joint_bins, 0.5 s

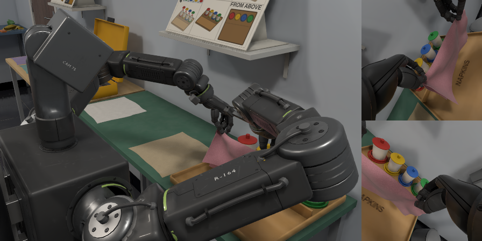R joints 121 35 -110 107 78 -69 75, 546 -97 190, 0 0 -100, 100 0 0, 0, tips 14 33 104, 18 45 104, 7 42 106, -10 39 103, -23 71 92. L joints 116 41 -106 104 88 -56 37, 548 94 189, 0 0 -100, -87 50 0, 0, tips 16 -45 101, 17 -54 105, 4 -35 102, -10 -43 103, -23 -45 92. Torso joints 608. Base. Camera -95 -598 645, 53 74 -41, 81 -58 0

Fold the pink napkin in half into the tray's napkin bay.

138 133 121 151 127 128 145 0 128 128 128 128 128 128 128 128 128 128 128 128 128 128 128 132 138 127 153 119 125 146 0 128 128 128 128 128 128 128 128 128 128 128 128 128 128 128 128 128 128 128
